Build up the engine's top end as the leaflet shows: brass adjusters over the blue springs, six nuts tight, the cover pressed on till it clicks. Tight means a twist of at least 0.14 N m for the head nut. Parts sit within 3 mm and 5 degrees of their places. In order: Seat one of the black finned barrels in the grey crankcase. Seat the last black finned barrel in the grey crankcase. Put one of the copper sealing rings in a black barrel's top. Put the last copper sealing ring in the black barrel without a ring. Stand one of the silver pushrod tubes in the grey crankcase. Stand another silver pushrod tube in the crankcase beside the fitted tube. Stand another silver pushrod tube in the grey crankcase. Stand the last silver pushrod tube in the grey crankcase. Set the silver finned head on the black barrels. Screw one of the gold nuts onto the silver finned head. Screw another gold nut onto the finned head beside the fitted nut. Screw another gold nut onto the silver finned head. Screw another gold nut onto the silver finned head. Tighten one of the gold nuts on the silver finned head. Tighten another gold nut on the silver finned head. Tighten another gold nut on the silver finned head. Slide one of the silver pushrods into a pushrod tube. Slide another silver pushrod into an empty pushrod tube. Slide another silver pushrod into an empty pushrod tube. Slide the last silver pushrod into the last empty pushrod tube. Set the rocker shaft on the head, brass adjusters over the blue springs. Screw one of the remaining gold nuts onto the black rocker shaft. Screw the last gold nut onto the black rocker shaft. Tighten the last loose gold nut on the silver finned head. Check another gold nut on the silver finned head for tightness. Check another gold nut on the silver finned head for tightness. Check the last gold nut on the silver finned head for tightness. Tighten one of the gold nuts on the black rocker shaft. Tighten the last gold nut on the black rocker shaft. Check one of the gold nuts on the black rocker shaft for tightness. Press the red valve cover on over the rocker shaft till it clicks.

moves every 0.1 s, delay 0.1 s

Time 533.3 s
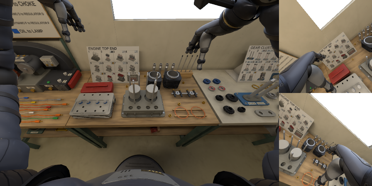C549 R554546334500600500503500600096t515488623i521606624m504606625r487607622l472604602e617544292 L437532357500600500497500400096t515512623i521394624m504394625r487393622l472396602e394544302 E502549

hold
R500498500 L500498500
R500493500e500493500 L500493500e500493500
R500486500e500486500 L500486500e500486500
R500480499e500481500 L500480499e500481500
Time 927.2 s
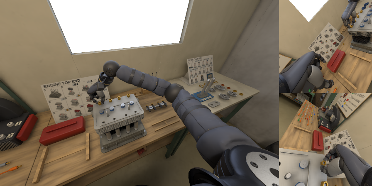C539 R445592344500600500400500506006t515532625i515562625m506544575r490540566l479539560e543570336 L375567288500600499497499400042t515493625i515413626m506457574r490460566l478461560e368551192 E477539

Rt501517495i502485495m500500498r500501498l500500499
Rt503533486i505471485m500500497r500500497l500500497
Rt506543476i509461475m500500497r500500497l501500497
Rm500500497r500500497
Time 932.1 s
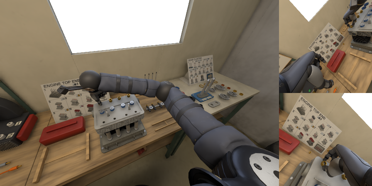C539 R445592344500600499462501593002t509535623i517558625m507545563r490543556l478542551e532566335 L375567289500600499497499400042t515493625i515413626m506457574r490460566l478461560e368551192 E477539

R501499500500510500500t520543474e495488500
R501499501500512499500e494483500
R502499501500511499500e493486499
hold
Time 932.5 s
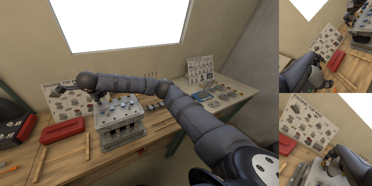C539 R445592344500600500473500596002t509535623i517558625m507545563r490543556l478542551e530561335 L375567289500600499497499400042t515493625i515413626m506457574r490460566l478461560e368551192 E477539

hold
hold
hold
R501500500500500500500
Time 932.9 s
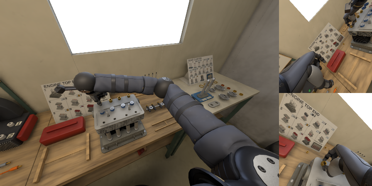C539 R445593344500600500478500597002t509535623i517558625m507545563r490543556l478542551e529560335 L375568289500600499497499400042t515493625i515413626m506457574r490460566l478461560e368551192 E477539

hold
hold
hold
R501500500500500500500
hold
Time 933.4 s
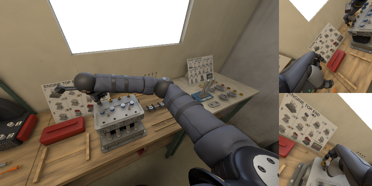C539 R445593344500600500477500597002t509535623i517558625m507545563r490543556l478542551e529560335 L375568289500600499497499400042t515493625i515413626m506457574r490460566l478461560e368551192 E477539

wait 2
Rt518538480i506467482
Rt509517495i501485495
Rt500499500i500501500
R501500500t500498500i500502500
Rt501498500i500503500
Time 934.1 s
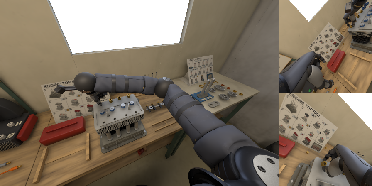C539 R445593344500600500477500597005t508533624i517560625m507545563r490543556l478542551e529560335 L375568289500600499497499400042t515493625i515413626m506457574r490460566l478461560e368551192 E477539

Rt501497500i500503500
Rt504491500i500508500m500499504r500498504l500498502
Rt505493500i499508500m500499506l501497503
Rt504496501i498504500m500500506r500498507l500498505
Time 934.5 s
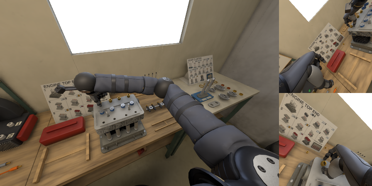C539 R445593344500600500477500597014t511526624i517567625m507544565r490542558l478540552e529560335 L375568288500600499497499400042t515493625i515413626m506457574r490460566l478461560e368551192 E477539

Rt503500501m500500506
Ri499499500m500499505r500500504l501499503
Rm500500502r500500502l501500502
Rm500500502r500500502
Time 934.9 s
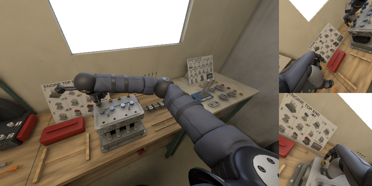C539 R445593344500600500477500597016t514525625i515569625m507544573r490541564l479538557e529560335 L375568289500600499497499400042t515493625i515413626m506457574r490460566l478461560e368551192 E477539

Rl500500501
Rl500500501
Rl500500501
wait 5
R501500500499481500500t501502500
R501499500499460500500t501501500i500499500
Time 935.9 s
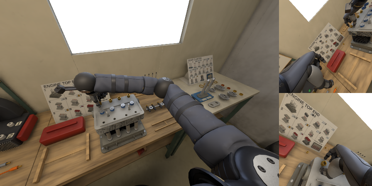C539 R444593344500600500474500596016t514525625i515569625m507544574r490540566l479539559e529560335 L375568289500600499497499400042t515493625i515413626m506457574r490460566l478461560e368551192 E477539

R502499501500450500500
R502500501500448500500e531506504
R501500500500449501500
R500500500500451501500
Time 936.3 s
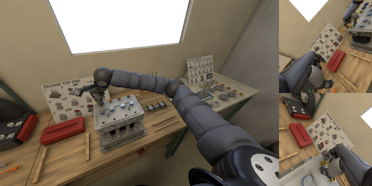C539 R445593344502600500416502555015t515526625i515568625m507544574r490540566l479539559e541563337 L375568289500600499497499400042t515493625i515413626m506457574r490460566l478461560e367551192 E477539

R500500500500451501500
R500499501499452501500
R500500501499468501500
R500500500500487501500
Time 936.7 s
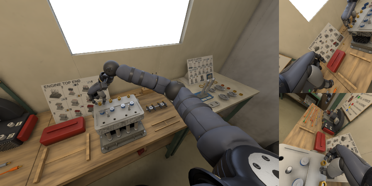C539 R445593344501600500401501489015t515526625i515568625m507544574r490540566l479539559e544566337 L375568288500600499497499400042t515493625i515413626m506457574r490460566l478461560e368551192 E477539

hold
hold
hold
hold
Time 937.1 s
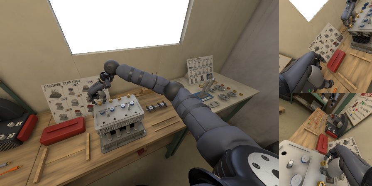C539 R445593344500600500401500483015t515526625i515568625m507544574r490540566l479539559e542567337 L375568289500600499497499400042t515493625i515413626m506457574r490460566l478461560e368551192 E477539

R500501501
hold
hold
R500500499500499500500
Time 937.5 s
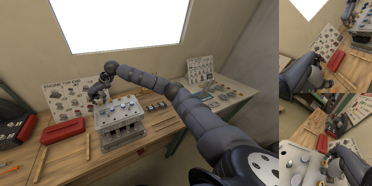C539 R445593345500600500401500483015t515526625i515568625m507544574r490540566l479539559e543567337 L375568289500600499497499400042t515493625i515413626m506457574r490460566l478461560e368551192 E477539

R500499499500498500500t500505500i500496500
hold
Rt500505500i500495500
Rt499505500i500495500
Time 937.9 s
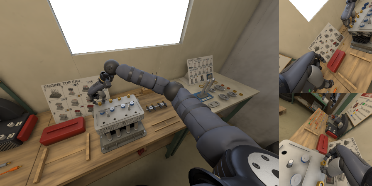C539 R445593344500600500402500482009t515530625i515565625m507544574r490540566l479539559e542567337 L375568289500600499497499400042t515493625i515413626m506457574r490460566l478461560e368551192 E477539

Rt499505500i500495500
Rt500500499i501495500
Rt501509497i501491497
Rt503526489i504476489m500500497r500500498l500501498
Rt506540479i508464478r500500497l501500497
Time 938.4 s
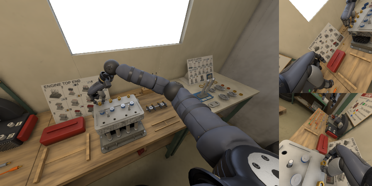C539 R445593344500600500402500482005t515532624i516561626m507544574r490540566l479539559e542567337 L375568289500600499497499400042t515493625i515413626m506457574r490460566l478461560e368551192 E477539

Rt506543476i504461475m500500497l501501497
Ri501463476m500500497r500500497l501501498
Rm500500497r500500497l500500498
Rm500500497r500500497l500500498
